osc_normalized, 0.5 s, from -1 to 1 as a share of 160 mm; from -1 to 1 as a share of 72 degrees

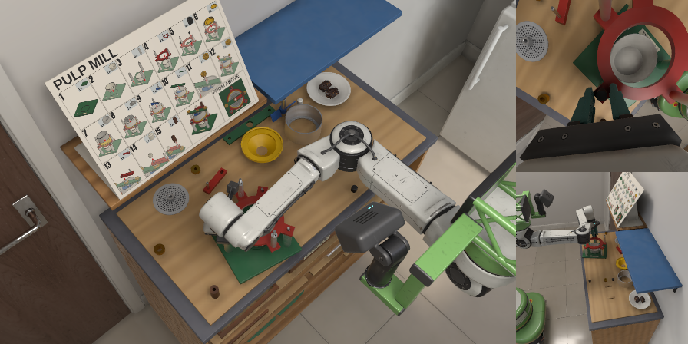R 820 266 132, 18 -18 -97, -72 -69 0, 29. Base. Camera 341 601 1359, 39 -36 -85, -68 -74 0

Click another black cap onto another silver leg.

[-0.018, 0.010, 0.079, 0.000, 0.000, 0.000, 0.37, 0.000, 0.000, 0.000]
